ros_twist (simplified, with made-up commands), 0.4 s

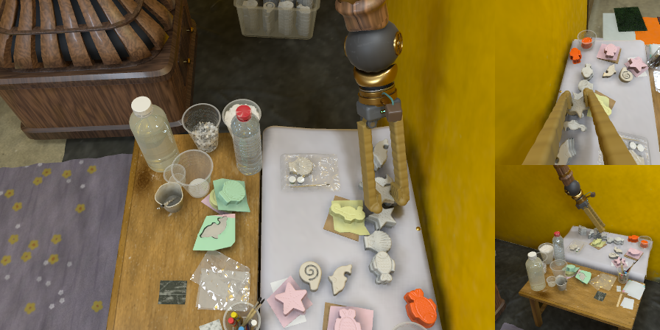R 794 -717 88, 15 -52 -84, -96 -28 0, 33. Camera 562 -1152 958, -5 52 -85, 100 0 -6

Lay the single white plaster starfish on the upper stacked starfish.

twist: {linear: {x: 0.020, y: -0.058, z: -0.060}, angular: {x: 0.00, y: 0.00, z: 0.00}}
gripper: {position: 0.024}
